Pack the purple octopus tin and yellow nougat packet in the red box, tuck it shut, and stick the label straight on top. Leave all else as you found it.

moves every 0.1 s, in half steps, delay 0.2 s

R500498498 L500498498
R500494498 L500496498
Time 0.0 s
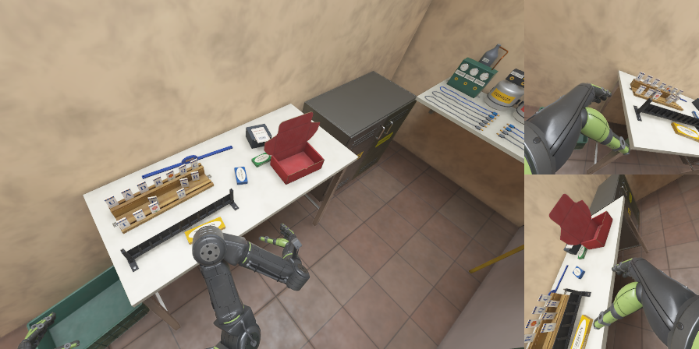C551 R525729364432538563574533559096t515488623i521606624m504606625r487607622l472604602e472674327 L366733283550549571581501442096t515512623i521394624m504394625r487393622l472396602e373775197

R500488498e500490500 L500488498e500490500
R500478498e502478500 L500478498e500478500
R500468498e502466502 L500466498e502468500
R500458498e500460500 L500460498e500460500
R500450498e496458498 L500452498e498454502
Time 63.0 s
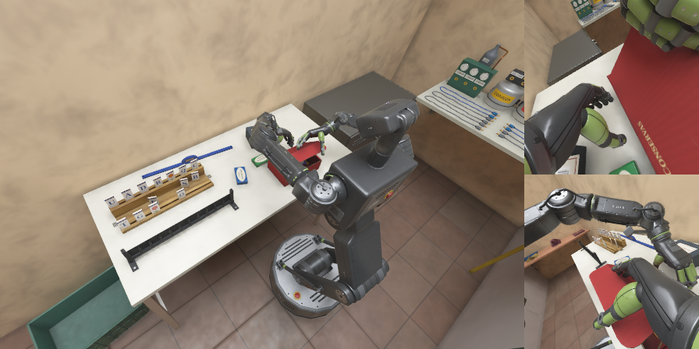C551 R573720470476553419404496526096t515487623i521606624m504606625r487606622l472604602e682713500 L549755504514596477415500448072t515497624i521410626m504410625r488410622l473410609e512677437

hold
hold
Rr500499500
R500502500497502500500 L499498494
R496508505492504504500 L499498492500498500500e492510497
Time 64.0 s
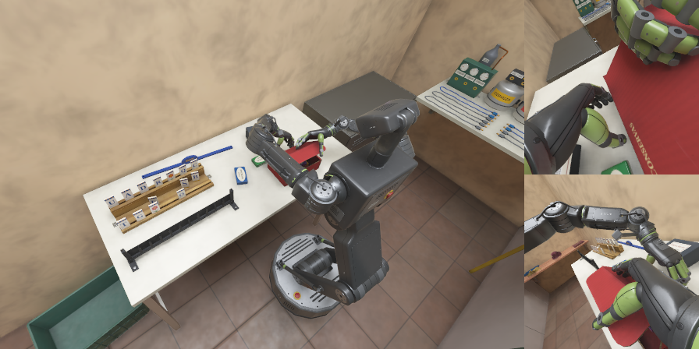C551 R573725473463544418407489536096t517486623i521606624m504606625r489607622l472604602e687717495 L548755501515596477416500445073t515497624i520409625m504410625r488410622l473410609e508678434

R483516510529496491500t496503501 Li502502500
R483512507533494485500t495505502r497498500
R483510503535494483500t495507502
R484510501533494485500t494508502r497497501 Li503502500
R486510499534492487500t494509503m498498501
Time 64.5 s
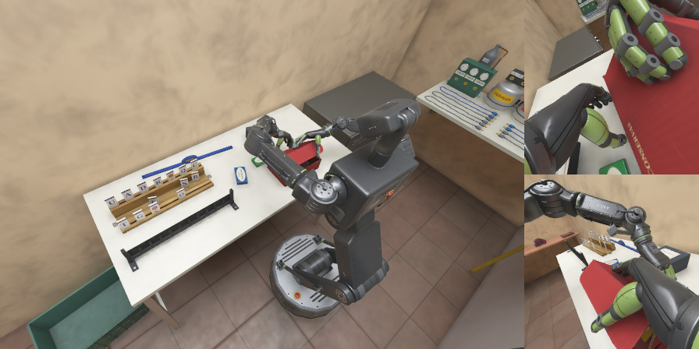C551 R570729476467563430406486532096t518483621i521606624m505608625r488608621l472604602e684715498 L548755500515596478417500443073t515497624i520409625m504410625r488410622l473409609e507678433

R487510498534490490500t493510503
R486510495535488489500t493511503m497497501
R486510495535488489500t493511503m497496501r501500500
R486510495535488489500i499497501r502501500 Li503498500
R489516492534488490500
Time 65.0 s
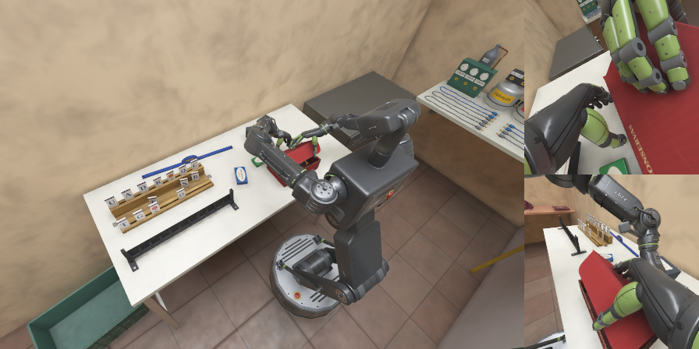C551 R567731477476585452403485521096t516486623i522608623m504608625r486605622l472604602e676711503 L548755500515596478418500443071t515497624i520412625m504410625r488410622l473409609e507678433

R492522487536490499500i499496501 Li503497500
R497528483536492504500t495506501m500499500 Li502497501
R500532483535492506500i500495502m501500500 Li502496501
R500534483534494505500t496504501m501501500
R500534483535494503500 Li502495500
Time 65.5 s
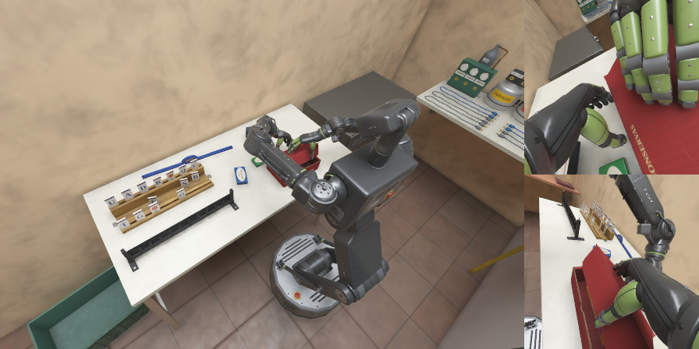C551 R565737475477596483403478508096t514491624i520608623m502604626r488607622l472604602e670712504 L548755500515596478417500444071t515497624i522412626m504410625r488410622l473409609e507677433

R500530483531496495500t496503500i501494502m501502499e478514499 Li501495499
R501524486517502483500t495503500e460506508 Li501495499
R501522486504506474500t495502500e447502511
R502522487499508470500t495501500
R504520488499508470500i501497501 Li501496499
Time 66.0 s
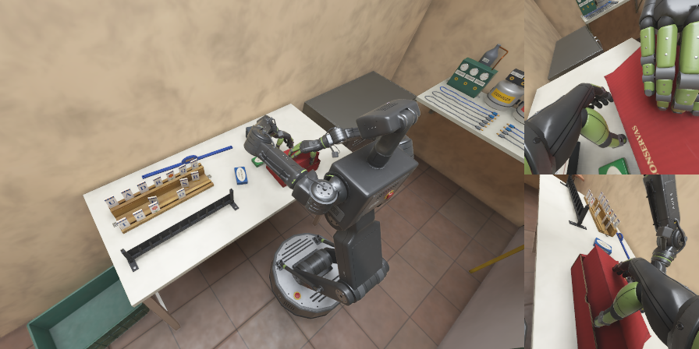C551 R566744472483599501402483504096t514490624i521605624m504606625r488607622l472604602e665716504 L548755500515596477417500444072t515497624i522410626m504410625r488410622l473409609e507678433

R504518488506502472500t498500500
R503514490508498479500i500498501m500499501 Li500498499
Rt502498499i500499500 Li499500500
R501502496t504497499i500502499 Li499503500
Ri500503499m501498501 Li499503501
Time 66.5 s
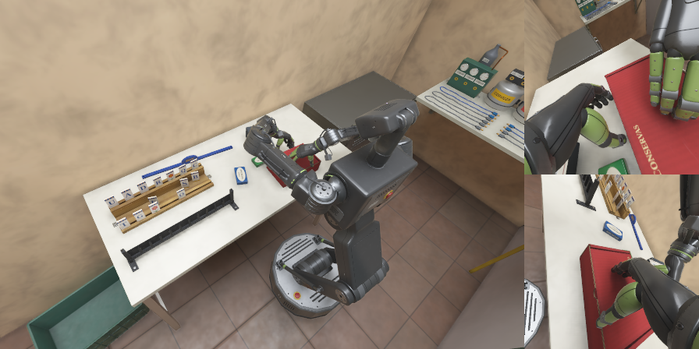C551 R567748470502600504400502507096t511491624i521602625m503608625r488607622l472604602e654716505 L548755500515596477417500444074t515497624i522406625m504410625r488410622l473409609e507678433

hold
Rt501499500i500502500m501497501
hold
Rm501496501
hold
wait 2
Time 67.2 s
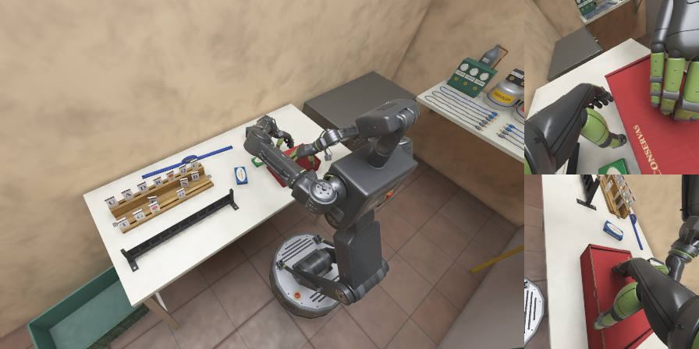C551 R567748470502600505400502507096t515487623i521604625m505606625r488607622l472604602e654716505 L548755500515596477417500444072t515497624i521409626m504410625r488410622l473409609e507678433

hold
Rm502496500
hold
Rm502495500
Rm501496501
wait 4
Rm500497501
hold
hold
hold
Rm500498501
hold
hold
Rm500498501
hold
Rm499498501
hold
R503490502 L495492504504498498500t500488500i500510500m500511500r500510500l500511501
R506466509498496496500 L483482513506494495500t500487500i500511500m500512500r500511500l500512501
R508452526495486496500m500501500 L474478516511488491500t500488500i500511500m500512500r500511500l500511500
R518464547492474494500m501502499 L475484507517482487500t500490500i500512500m499512500r500512500l499509499
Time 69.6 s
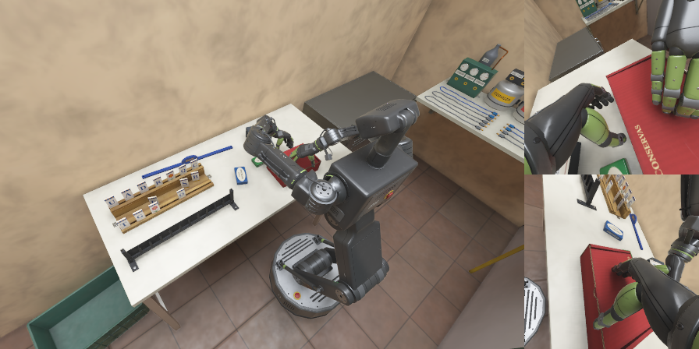C551 R568747471502600504400502506096t515487623i521604625m503604626r488607622l472604602e654716505 L547755501516596479418502443062t515492624i521414626m505415625r488414622l473415610e506678433

R524478562489468492500 L481490496519476484500t500499500i500501500m499501500r500506500l500503500
R525480568486466492500 L482492494521474485500t501490499i500506499m500502500r500505500l500503500
R524480566487466493500 L482494494521472485500t500497500i500504500m500503500r500503500l500502500
R525482568489464492500 L482494494519472487500
R525482568489464492500 L479494495519472487500t500498500i500502500m500501500
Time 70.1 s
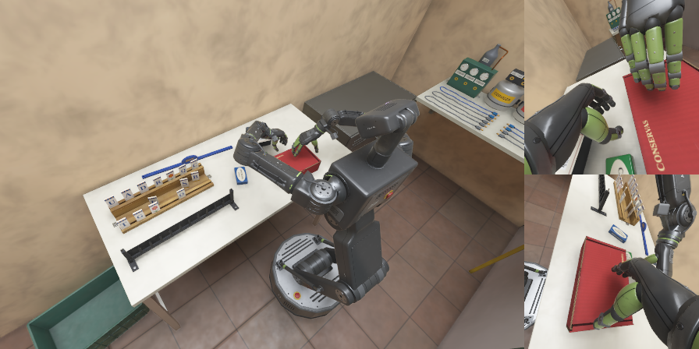C551 R573738486509600496402508480096t515487623i521604625m504606625r488607622l472604602e663705509 L542751503530595500432521430039t515479624i521425625m504424625r488427622l473425609e497680423

R524482566487464493500 L479494495519470487500t501485497i500507498m500503499
R521484560487468493500 L477494494518470486500t500497500i500503500m500501500
R519486548490472493500 L475494494519472487500t500492498i500505499m500504499
R514488532495480496500 L472496494519474487500t499508502i500497501m500500501
R506494512 L471496496519474484500
